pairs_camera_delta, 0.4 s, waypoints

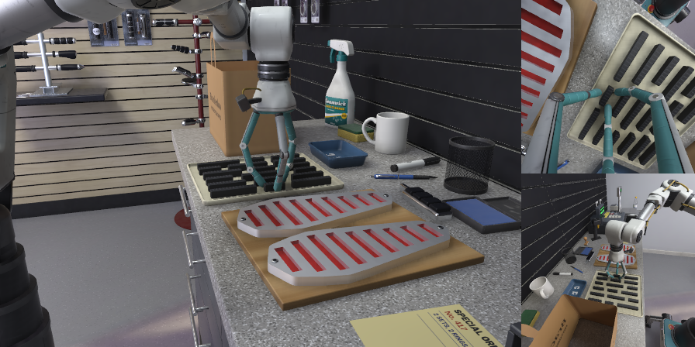R 26 17 870, 1 94 33, -28 -31 91, 30, tips 0 -22 200, 19 10 200, -18 10 200. Base. Camera 323, -1 -94 -33

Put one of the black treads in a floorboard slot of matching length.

position x=+0 y=-1 z=-1 rotation rx=+0.0 ry=+0.5 rz=+0.2 grip=-27 thumb thumb_x=+0 thumb_y=+13 thumb_z=+0 index index_x=-9 index_y=-5 index_z=-1 middle middle_x=+8 middle_y=-5 middle_z=-1 | base forward=+0 left=+0 turn_left=+0.0
